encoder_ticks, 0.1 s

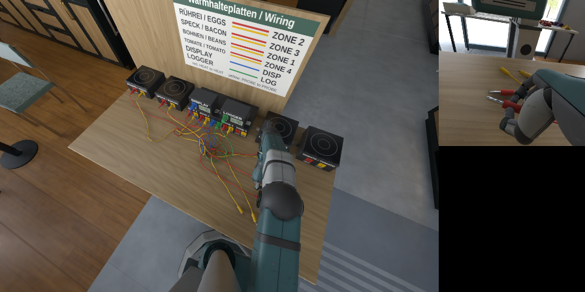R joints -95 75 52 100 -134, 54 482 826, 46 -27 -85, -50 -86 0, 2, tips 18 34 106, 18 57 108, 7 45 62. Torso joints 646. Base. Head 108 62. Camera -80 235 1579, -15 45 -88, 95 31 0
968,2906,2634,3189,524,2,18,34,106,18,57,108,7,45,62,646,0,0,2048,3280,2753

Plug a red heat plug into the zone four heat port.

968,2890,2645,3183,578,0,19,42,102,20,50,104,7,45,61,646,0,0,2048,3280,2753
